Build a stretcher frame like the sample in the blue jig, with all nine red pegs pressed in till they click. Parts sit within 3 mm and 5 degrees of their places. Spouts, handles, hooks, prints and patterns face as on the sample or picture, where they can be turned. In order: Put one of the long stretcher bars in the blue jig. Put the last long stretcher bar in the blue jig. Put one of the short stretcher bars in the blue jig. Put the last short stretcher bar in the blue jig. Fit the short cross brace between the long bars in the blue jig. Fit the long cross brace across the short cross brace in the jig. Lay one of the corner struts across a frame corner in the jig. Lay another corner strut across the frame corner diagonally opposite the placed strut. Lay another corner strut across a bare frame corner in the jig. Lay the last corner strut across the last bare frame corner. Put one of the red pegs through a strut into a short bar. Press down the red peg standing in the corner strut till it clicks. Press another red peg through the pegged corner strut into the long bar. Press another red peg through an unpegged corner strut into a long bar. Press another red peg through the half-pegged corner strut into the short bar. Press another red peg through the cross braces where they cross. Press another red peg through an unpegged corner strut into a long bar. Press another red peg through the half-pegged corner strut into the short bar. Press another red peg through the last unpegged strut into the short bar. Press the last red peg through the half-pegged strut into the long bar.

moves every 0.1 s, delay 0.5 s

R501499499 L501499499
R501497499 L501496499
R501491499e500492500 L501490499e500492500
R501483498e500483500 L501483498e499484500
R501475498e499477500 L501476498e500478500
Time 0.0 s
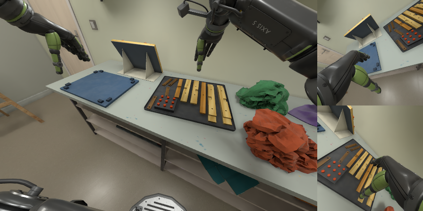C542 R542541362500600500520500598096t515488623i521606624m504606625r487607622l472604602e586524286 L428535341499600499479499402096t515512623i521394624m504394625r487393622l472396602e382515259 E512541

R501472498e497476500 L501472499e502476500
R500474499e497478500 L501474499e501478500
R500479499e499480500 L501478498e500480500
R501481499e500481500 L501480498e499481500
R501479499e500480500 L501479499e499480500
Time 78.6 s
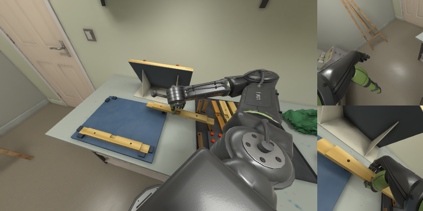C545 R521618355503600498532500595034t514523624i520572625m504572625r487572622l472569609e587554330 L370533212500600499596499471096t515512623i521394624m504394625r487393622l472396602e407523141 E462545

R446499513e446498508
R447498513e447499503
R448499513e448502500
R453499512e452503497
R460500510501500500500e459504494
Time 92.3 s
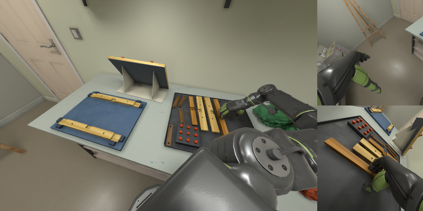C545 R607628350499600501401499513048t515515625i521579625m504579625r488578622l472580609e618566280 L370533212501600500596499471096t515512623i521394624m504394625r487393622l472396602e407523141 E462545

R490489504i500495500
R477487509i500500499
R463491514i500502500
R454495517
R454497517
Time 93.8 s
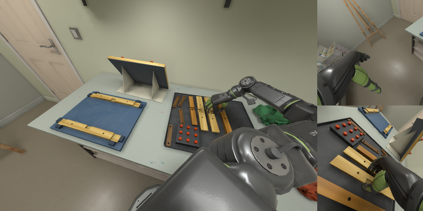C545 R585623358500600500401501513047t515515625i521578626m504578625r488578622l472580609e616563286 L370533212500600499596499471096t515512623i521394624m504394625r487393622l472396602e407523141 E462545

R500509501
R500513500
R501515500
R504510500
R506504499
R505502499
R504504499
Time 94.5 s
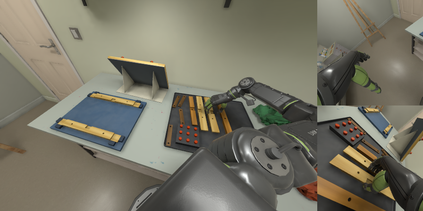C545 R585625358500600500401500513047t515515625i521578626m504578625r488578622l472580609e616563286 L370533212500600500596499471096t515512623i521394624m504394625r487393622l472396602e407523141 E462545

R502505500
R500505501t500505500i500494500m500495500r500495500l500494500
R499503501
R499502500t500505500i500494500m500495500r500495500l500495500
Rt500505500i500493500m500495500r500495500l500495500
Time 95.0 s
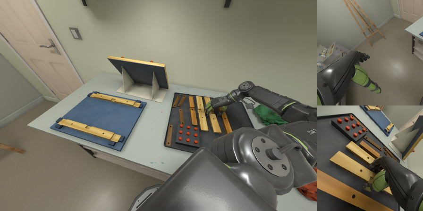C545 R588630358500600500401500513047t515515625i521578626m504578625r488578622l472580609e616564286 L370533212500600500596499471096t515512623i521394624m504394625r487393622l472396602e407523141 E462545

Rt500500499i500498500m500495500r500495500l500495500
Rt500505499i500497499m500499499r500499500l500494500
Rt501515497i500494498m500498499r500499500
Rt502524494i500490497m500497498r500498499
Rt502525494i500488497m500495498r500497499
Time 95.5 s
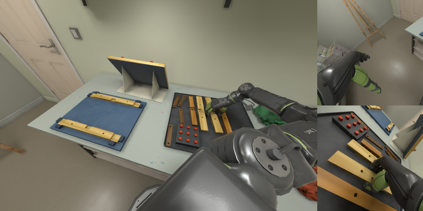C545 R588632358500600500401500513039t515519625i521573626m504573625r488574622l472575609e616565287 L370533212500600500596499471096t515512623i521394624m504394625r487393622l472396602e407523141 E462545

R499499501i500487497m500494498r500496499
Ri500486497r500497499
hold
R499495500t500522495i499486497
R499491500
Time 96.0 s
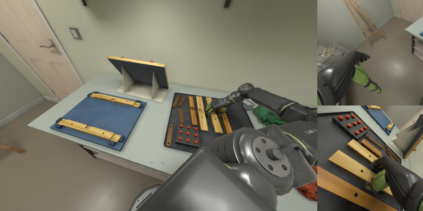C545 R588633357500600500401500513035t515521624i521571625m504572625r488572622l472568609e616565287 L370533212500600500596499471096t515512623i521394624m504394625r487393622l472396602e407523141 E462545

R499483500
R499477501
R498474501
R499475500
R499481500
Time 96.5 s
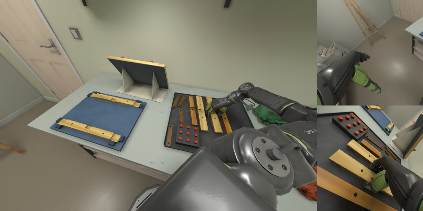C545 R589631357500600500401500513035t516522624i521571626m503572625r488572621l472568609e616564287 L370533212500600499596499471096t515512623i521394624m504394625r487393622l472396602e407523141 E462545

R499488500e500503499
R499494501e500502498
R499497501e500500500
Rt499523494m501494499
hold
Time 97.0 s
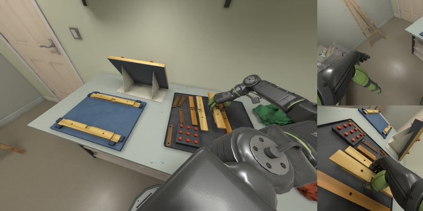C545 R589620358500600500401500513035t516521624i521571626m503572625r488572621l472568609e617562285 L370533212500600499596499471096t515512623i521394624m504394625r487393622l472396602e407523141 E462545

hold
B504505500
B512514500
B521525500
B528534500
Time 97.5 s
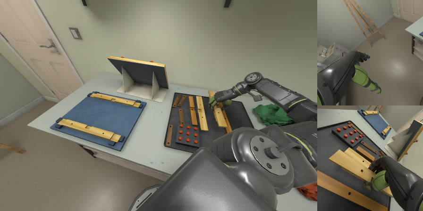C545 R589618358500600500401500513035t515522624i521571626m504572625r488572621l472568609e617563285 L370533212500600499596499471096t515512623i521394624m504394625r487393622l472396602e407523141 E462545

B534541499
B539546499
B541549499
B541549500
B539547500
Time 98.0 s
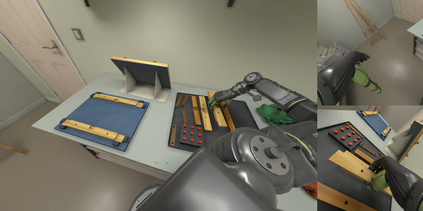C545 R587618358500600500401500513035t514522624i521571626m504572625r488572621l472568609e616562285 L368532212500600499596500472096t515512623i521394624m504394625r487393622l472396602e407523141 E462545

B536543500
B531537499
B525529499
B517519500
B508509500
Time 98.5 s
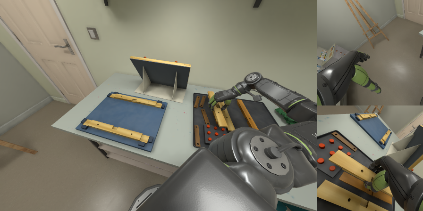C545 R589618358500600500401500513035t514522624i521571626m504572625r488572621l472568609e620562285 L370533212501600499596499471096t515512623i521394624m504394625r487393622l472396602e411523141 E462545

hold
hold
hold
hold
hold
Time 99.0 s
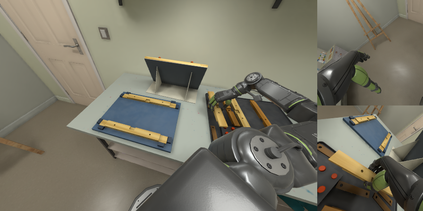C545 R590617358501600500401501513035t514522624i521571626m504572625r488572621l472568609e619562285 L370533212501600499596499471096t515512623i521394624m504394625r487393622l472396602e410523141 E462545

hold
hold
Rt501522494
hold
hold
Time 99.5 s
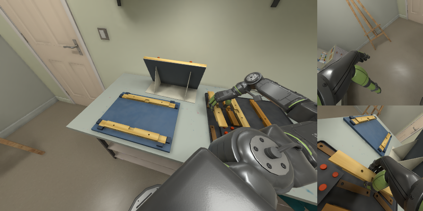C545 R588618358500600500401500513035t514522624i521571626m504572625r488572621l472568609e616563285 L370532212500600500596500471096t515512623i521394624m504394625r487393622l472396602e407523141 E462545

R494499499
R488499496
R478499491
R467499487501500500500
R457499483
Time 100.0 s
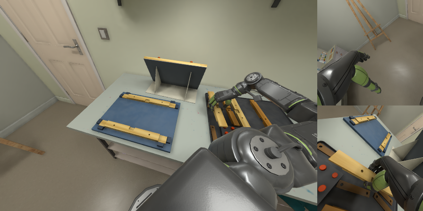C545 R589618358500600500401500513035t515522624i521571626m504572625r488572621l472568609e616563285 L370533212500600500596500471096t515512623i521394624m504394625r487393622l472396602e407523141 E462545

R450498481501501500500
R445498483e501498497
R443499486e499498507
R442499490500501500500e497497516
R442500494501501500500
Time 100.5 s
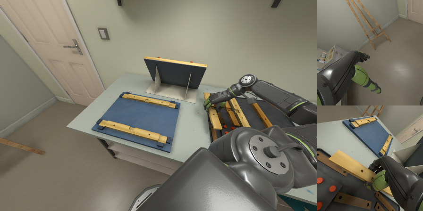C545 R578618353500600501401500513035t515522624i521571626m504572625r488572621l472568609e617562282 L370533212500600499596499471096t515512623i521394624m504394625r487393622l472396602e407523141 E462545

R442499499501501501500
R442499502500501501500
R442499506
R443500509501502500500
R443499511
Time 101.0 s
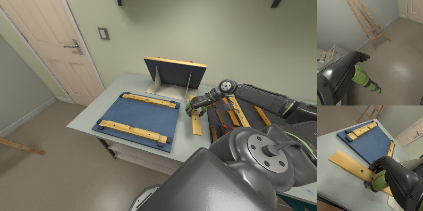C545 R549618345501600501401501515035t515522624i521571626m504572625r488572621l472568609e617561284 L370533212500600499596499471096t515512623i521394624m504394625r487393622l472396602e407523141 E462545

R443499512501502501500
R443499513
R443499512501502500500
R444498512e452493539
R444499512501502500500e450493533
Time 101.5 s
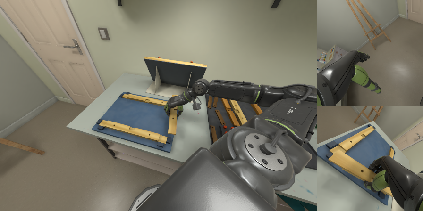C545 R518618347501600502401501517035t515522624i521571626m504572625r488572621l472568609e608556306 L370533212500600499596499471096t515512623i521394624m504394625r487393622l472396602e407523141 E462545

R444499513e449495529
R445499512501502500500e448496524
R444498512e445497520
R445499512501501501500e446498515
R445499512501501501500
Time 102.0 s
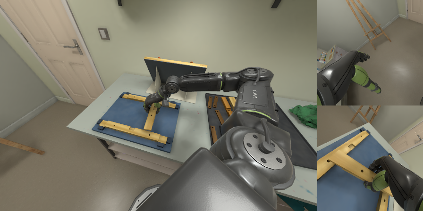C545 R488619353501600502402501519035t515522624i521571626m504572625r488572621l472568609e586554330 L370533212500600499596499471096t515512623i521394624m504394625r487393622l472396602e407524141 E462545

R446499512502502500500
R452500510
R459501509
R469501508501501501500
R477500506
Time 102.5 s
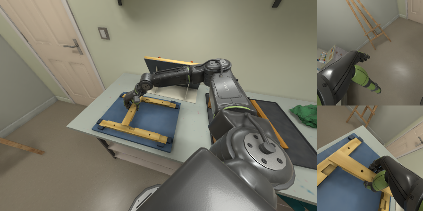C545 R458618359502600503402501521035t515522624i521571626m504572625r488572621l472568609e557551343 L370533212501600499596499471096t515512623i521394624m504394625r487393622l472396602e408523141 E462545

R487502504501501500500
R494504502
R498505501
R500504500501500501500
R501502500e499498500
